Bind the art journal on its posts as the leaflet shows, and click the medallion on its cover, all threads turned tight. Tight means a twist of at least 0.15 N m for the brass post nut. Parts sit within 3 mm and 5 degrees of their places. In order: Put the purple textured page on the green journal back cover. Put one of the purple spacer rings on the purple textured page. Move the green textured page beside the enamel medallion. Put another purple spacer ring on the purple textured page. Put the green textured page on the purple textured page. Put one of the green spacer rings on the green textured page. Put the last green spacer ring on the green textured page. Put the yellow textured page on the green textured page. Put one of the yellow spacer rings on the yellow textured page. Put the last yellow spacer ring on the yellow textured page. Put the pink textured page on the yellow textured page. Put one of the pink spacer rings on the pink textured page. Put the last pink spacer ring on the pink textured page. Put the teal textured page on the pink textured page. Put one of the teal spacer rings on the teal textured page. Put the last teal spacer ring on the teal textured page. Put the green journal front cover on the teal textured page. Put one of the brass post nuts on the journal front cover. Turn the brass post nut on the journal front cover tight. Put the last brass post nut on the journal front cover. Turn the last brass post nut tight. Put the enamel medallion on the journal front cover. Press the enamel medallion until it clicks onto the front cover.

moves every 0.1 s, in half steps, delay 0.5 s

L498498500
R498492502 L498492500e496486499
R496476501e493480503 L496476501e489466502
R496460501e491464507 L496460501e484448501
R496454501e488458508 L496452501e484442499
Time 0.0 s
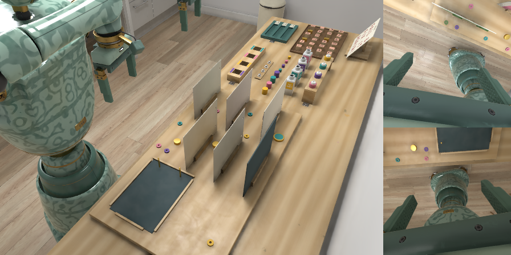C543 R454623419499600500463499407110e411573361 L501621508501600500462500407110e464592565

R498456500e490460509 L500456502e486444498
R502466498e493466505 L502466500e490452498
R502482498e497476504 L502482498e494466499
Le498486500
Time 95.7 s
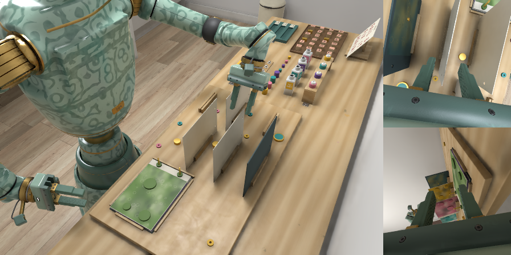C543 R426682372598516489484599501040e322646424 L537658433478591464415500552040e521633515

R540416515453474480500 L498544502
R540414515453472480500 L500518500500500500460
R538414516453472478500
R538416516453474478500 L498500500
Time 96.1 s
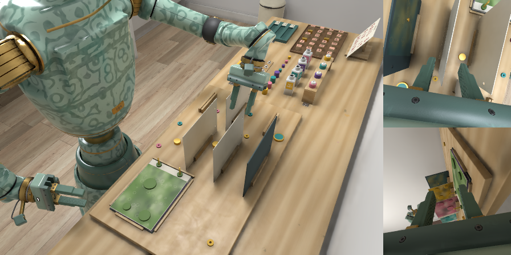C543 R426681373598514490485599499040e322646424 L537658433478591464415500552040e521633515

R538416516451474478500
R536416516451474478500
R534418516453474480500
R534420518453474480500e535508409 L496498501501500504500
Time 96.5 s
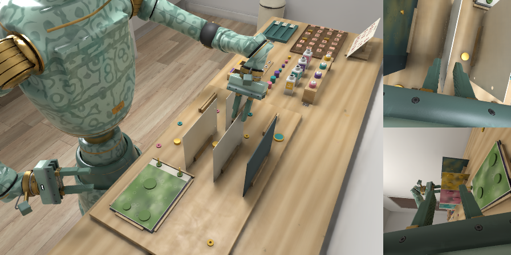C543 R436659377599496511508591458040e327653418 L537666433478591464415500552001e519638515

R536420518453472478500 L496482501
R536420516453472478500 L496462501
R534422516453474480500 L496444501
R532422515453474480500 L495430503499500504500
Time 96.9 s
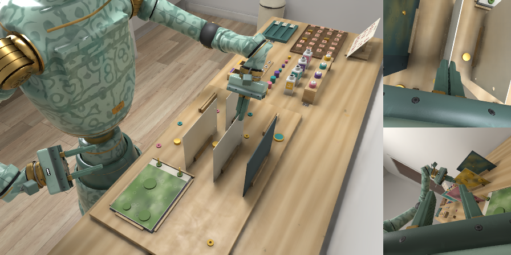C543 R443643380595489530529570435040e332657408 L537666432480591463415502552001e519638515

R532422513453474478500 L487414506484500513500
R530428513457476481500 L475404506466500523500
R519456509474486488500 L468400507457500527500e496512538
L460402508454500531500
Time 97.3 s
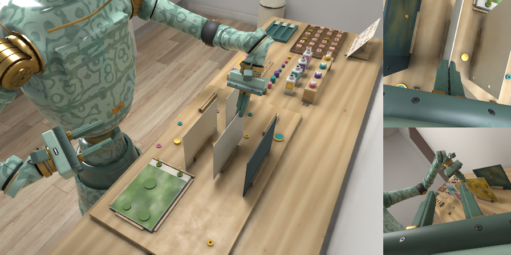C543 R452624385582491556556532423040e345657380 L537659432479591464415501552001e521634515

L445418503452500531500
R498498500 L433438499452500531500
L420464495452500531500
L408484491455500529500
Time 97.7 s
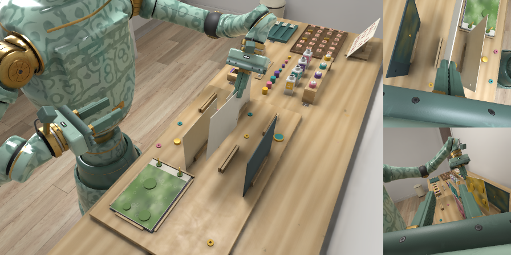C543 R458610387572500570570502428040e357650363 L533642433469580449414500552001e523630519

L404504490457500525500e418606505
L403518488462500524500e401606496
R500500502498500500500 L405522488464500524500e390598492
L415520490466500521500
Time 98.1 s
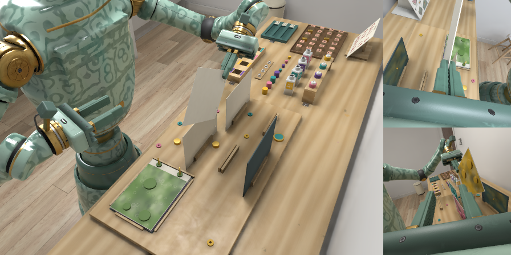C543 R458610387571500570570500429040e359649362 L520626434455549426415500552001e519638527

L448512495480500513500
L482504499
R500498500
hold
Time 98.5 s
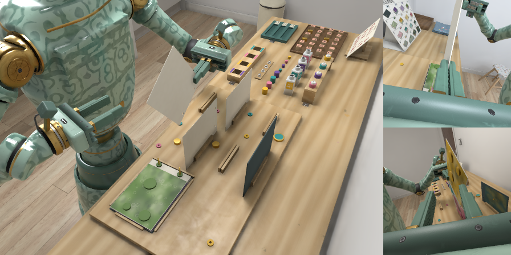C543 R458610388571500570570500429040e359649361 L497628431448511415415500552001e495665528

R502498500500496500500
R522494504500476500500
R541490509502458500488
R544492526500466500500
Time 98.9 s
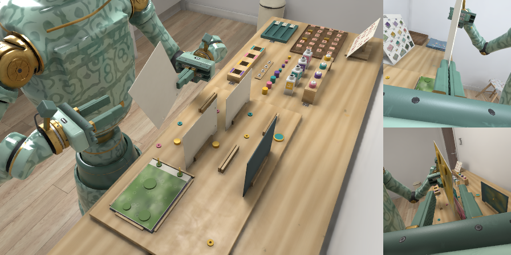C543 R458610388571500570570500429040e359649361 L490630430448500414414500552001e486671527

R538496543500484500500
R520498536
R507498517500500500472
R503500507
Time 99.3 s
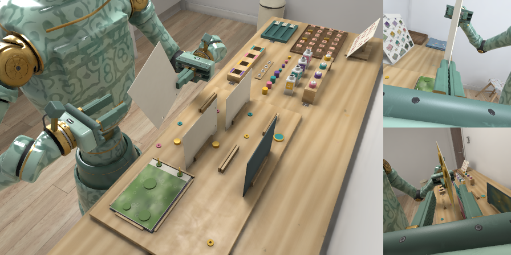C543 R461609388562500579579500438040e364647358 L490630430448500415415500552001e486671527

hold
hold
L498498500500500500539
hold
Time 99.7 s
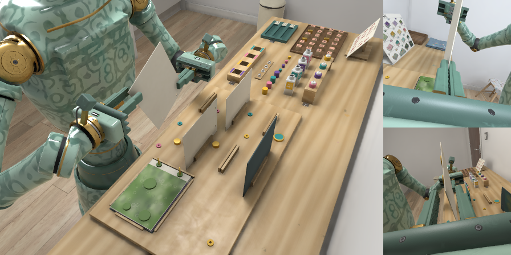C543 R468608395552500586586500448014e378646354 L490630430448500415415500552001e486671527

hold
hold
R496504497502504500500 L501500504
R480530487519514509500 L514506527509500495500
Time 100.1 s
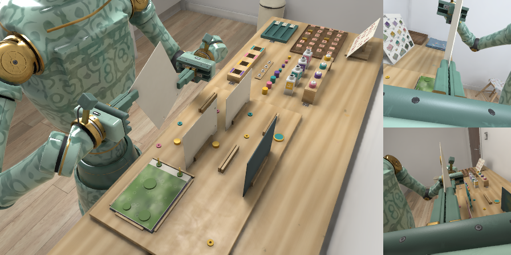C543 R468608395552500585585500448000e379646354 L490630430448500415415500552018e486671527

R461558477537524518500 L523512542520500487500
R454570474545528522500e397552582 L508520524532500479500
R454572470545530524500e410554603 L491528494543502473500
R457574466547530524500e416540606 L485532479547502471500
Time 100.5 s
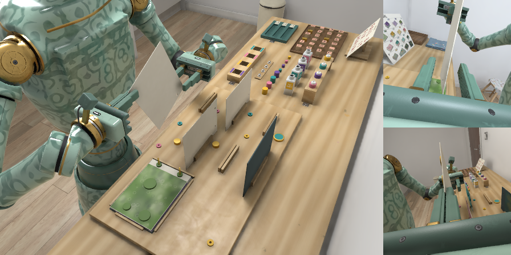C543 R468608395553499585585501447000e378647354 L490630430448500415415500552040e486671527

R455576468547530522500 L484534475547500471500
R454576470545530522500 L483538471546500469500e562444443
R455576468545530524500e445514609 L483538467546500469500e555440426
R455580466547530524500e458508607 L485540459548500469500e547434413
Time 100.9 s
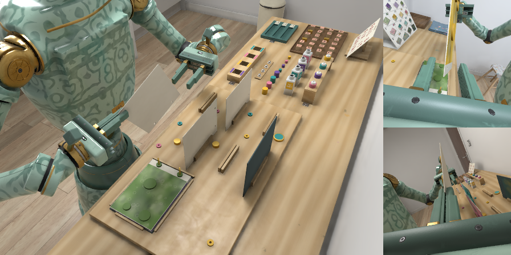C543 R461621390568487572573527437000e361654365 L492634435449522417415500552040e494666534

R457580468547530522500 L485542455548500469500e537430399
R466580472545530522500 L482542452547500471500e522428390
R476582476545528524500 L482542448547500471500e507428384
R487586484545528524500 L484542449548500469500
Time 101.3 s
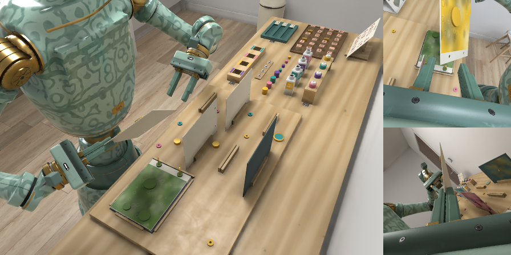C543 R450640381587479545547564439000e341661394 L488643427460565435415500552040e512649523

R494588487545530524500 L484542449546500469500
R500588490545530524500 L482540448545500471500
R501582492541528521500 L482538448547502471500
R501550496524516514500 L482536448545502471500
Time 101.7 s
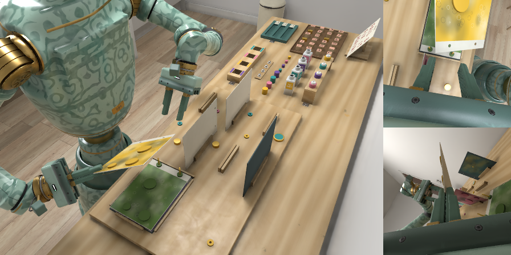C543 R443655375597483520524587456000e334660408 L485652418475588460415499552040e517638505

R500516500507504505500 L482534450541500472500
L487520469525500484500
R500498500500500500500
R502496502
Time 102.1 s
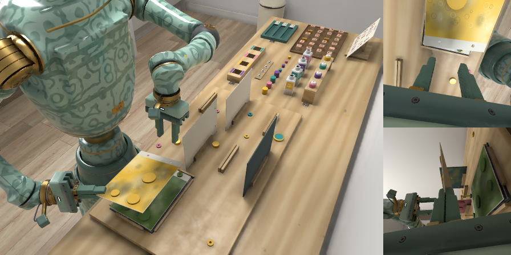C543 R442677371600501492499599490000e332658419 L482662405500600501415499552040e508618471

hold
L496500499500500500500
hold
R503500507
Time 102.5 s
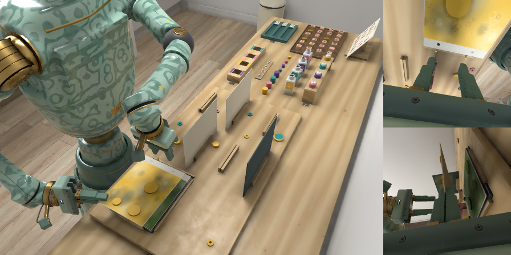C543 R442680371599503490496600493000e332658419 L480667398513597521415500552040e492613456

R510500516
R514502523500502498500
R516502527
R513504522500502500500
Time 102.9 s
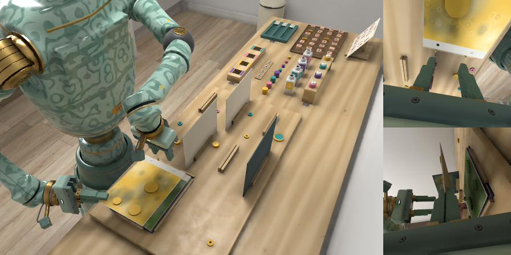C543 R442679371599504490496600493000e332658419 L480667398513597521415500552040e492613456

R506506511
R501506504
R500508502
R500510500
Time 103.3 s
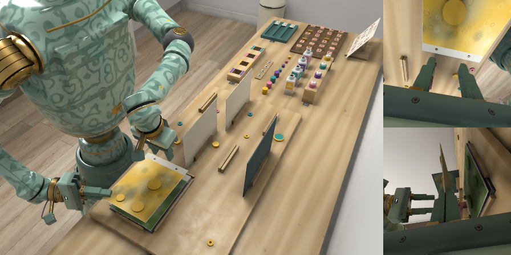C543 R445680376599503489496600494000e333659422 L480667398513597521415500552040e492613456

R500510500
R500508500
hold
hold
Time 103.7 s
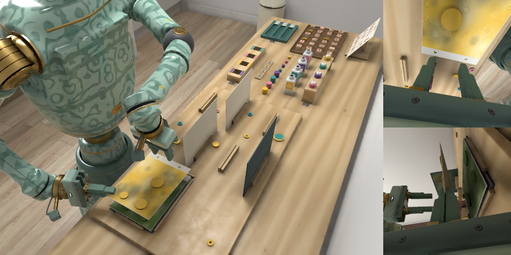C543 R446681377599503488496600493000e334660424 L480667398513597521415500552040e492613456

hold
R498502502502500502500 L531474521
R498506500505500505500e489490482 L562450541
R500508500507502507500e487490478 L579448552e566472552
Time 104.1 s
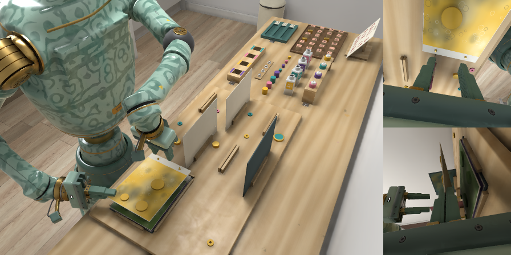C543 R446684377599503488496600493000e335661424 L480667398513597521415500552040e492613456

R500508500507502507500e489492480 L580454554502500500500e564476555
R500508500507500505500e489492480 L582464556e558478556
R500508500507500505500 L586474559504500499496e553482561
R500508500505500507500 L587486561e547492560
R500506500505500507515 L587496561504500499494e541502559
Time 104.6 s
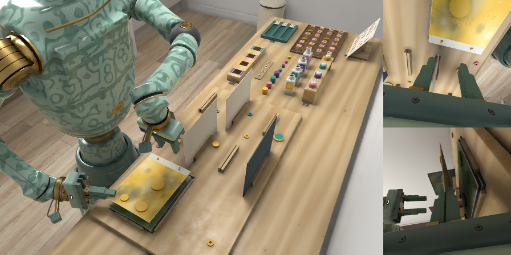C543 R446684377599505488494600495000e334660422 L486662402513597520415500552040e499610461

R500504500 L587502559505500497500e535508557
R498502500502500500515 L586510559505500497500e531508556
L580528556505500497500
R498498500 L575546551505500497500
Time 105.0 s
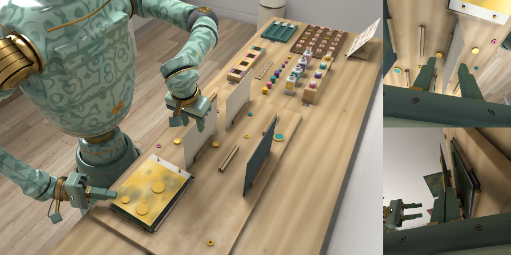C543 R446686377599511488489599501000e332658418 L504654415513597521415500552040e512605474

R489498490 L562566543505500497500
R477498482 L551580537
R471500479 L545588534503500496500
R469498481500502500503 L541590531503500496500
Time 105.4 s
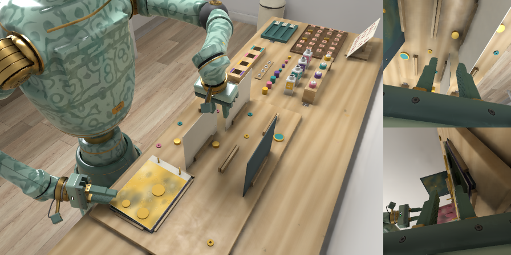C543 R446687377598514488486599504030e330657414 L526655430515596524415500552034e521608490

R460492483 L540590529503500496500
R449484490500500500506 L538584527503500496500
R437472500 L522552516
R434466509e475462555 L505516505
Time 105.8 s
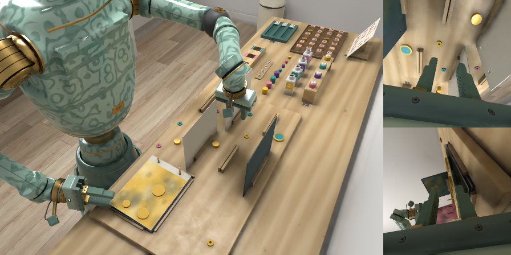C543 R443687374598514488486599504030e329655415 L539671439516595527415499552034e521622497

R456478509e490480545
R485492504
hold
L500500498
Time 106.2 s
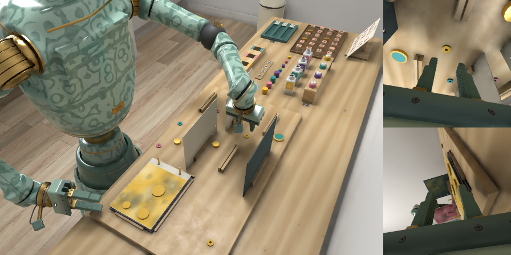C543 R435686371598515488486599504039e326652418 L547688445517594530415499552034e519631498

hold
hold
L498524500
L498548498
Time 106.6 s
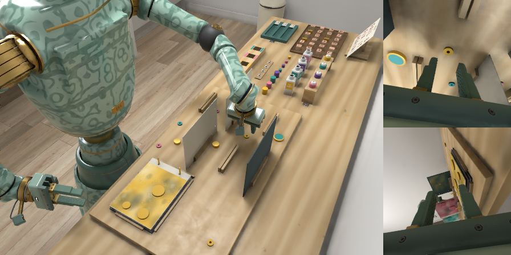C543 R425681372598515488486599504039e322646426 L548690446518594529415500552034e518632499

L498538500
L500516500
hold
hold
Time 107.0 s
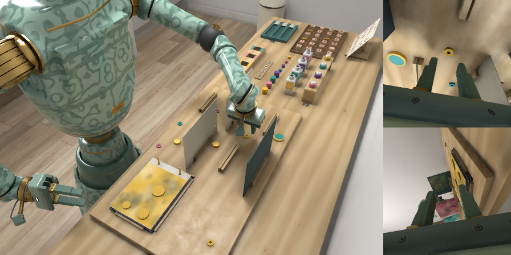C543 R425681372598514488486599504039e323646426 L548690445518594529415500552034e518632499

hold
L500504500502500500480
hold
L498504502500500502500
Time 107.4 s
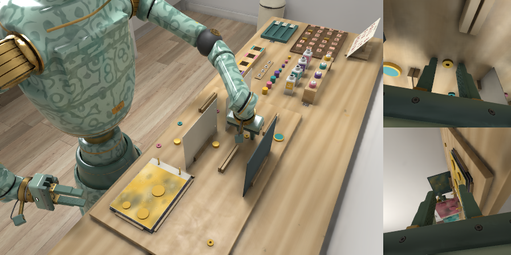C543 R425681372598514488486599504039e323646426 L548697445518594529415500552033e516635497

hold
hold
L500504502
hold
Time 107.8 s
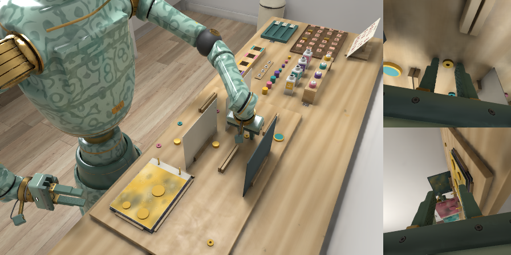C543 R425681372598514488486599504039e323646426 L548697445519594530415500552017e516635497

hold
L484464489
L465424476
L451410466
L442416458
R500500500 L439422453
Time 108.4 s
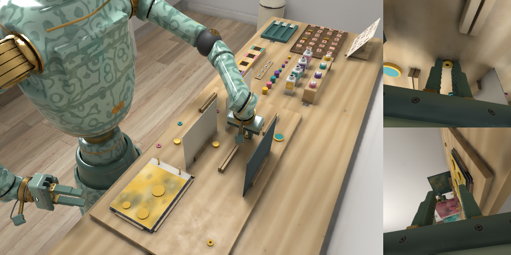C543 R425681372598514488486599504039e323646426 L548697445518594529415500552017e516635497

L435424453
L435424453
L435424453
L431430450500502500500
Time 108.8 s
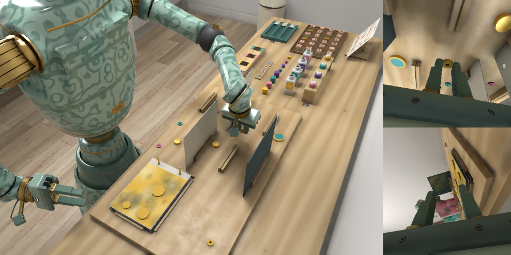C543 R425681372598514488486599504039e323646426 L541685440518594529415500552017e518629495

L428440447500504500500
L422454443500506500500
L419468440500508500500
L415484437500510502500
